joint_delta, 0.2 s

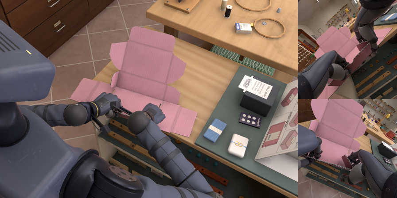R joints 36 36 -64 124 12 -81 75, 462 -71 843, 8 17 -98, 100 -1 8, 44, tips 15 19 125, 21 81 126, 4 74 125, -13 75 122, -28 77 109. L joints 19 26 -61 127 -18 -81 58, 439 39 843, 33 -5 -94, -93 14 -33, 0, tips 16 -41 124, 20 -54 126, 3 -50 124, -12 -45 120, -28 -49 110. Torso joints 687. Base. Camera -100 -395 1800, 54 30 -78, 52 -86 3

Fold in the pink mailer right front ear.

R505494495498502496504473t502527492i500487498m500496498r500501500l500500500 L500501500499503503500500t500462477i498529484m502508495r501503499l500500500 B500500500
